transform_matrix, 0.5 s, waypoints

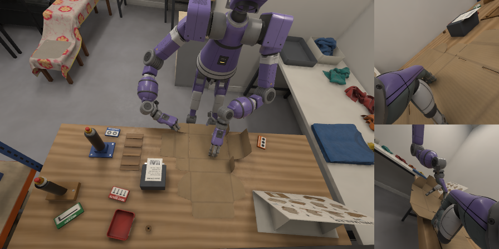R 386 -211 29, 14 48 -87, 24 83 50, 0, tips 21 43 80, 18 41 122, 6 43 75, -10 40 66. L 460 11 14, 4 0 -100, -99 11 -4, 96, tips 12 14 122, 21 -104 125, 3 -107 125, -12 -107 122. Base. Camera 922 -210 937, -54 5 -84, -9 99 12
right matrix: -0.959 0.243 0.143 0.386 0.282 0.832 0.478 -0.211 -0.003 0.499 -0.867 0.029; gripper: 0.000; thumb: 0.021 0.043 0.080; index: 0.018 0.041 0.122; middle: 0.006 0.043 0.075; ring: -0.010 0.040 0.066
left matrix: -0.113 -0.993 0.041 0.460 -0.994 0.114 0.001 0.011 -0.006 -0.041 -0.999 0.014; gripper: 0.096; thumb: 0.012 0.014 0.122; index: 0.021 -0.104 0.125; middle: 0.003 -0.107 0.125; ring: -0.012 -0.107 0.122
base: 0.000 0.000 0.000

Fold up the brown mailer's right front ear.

right matrix: -0.961 0.241 0.139 0.388 0.278 0.829 0.486 -0.225 0.002 0.505 -0.863 0.015; thumb: 0.021 0.045 0.081; index: 0.016 0.053 0.126
left matrix: -0.112 -0.993 0.047 0.454 -0.994 0.112 0.003 0.013 -0.008 -0.046 -0.999 -0.005; gripper: 0.090; thumb: 0.022 0.008 0.125; index: 0.021 -0.105 0.124; middle: 0.005 -0.105 0.126; ring: -0.012 -0.106 0.122
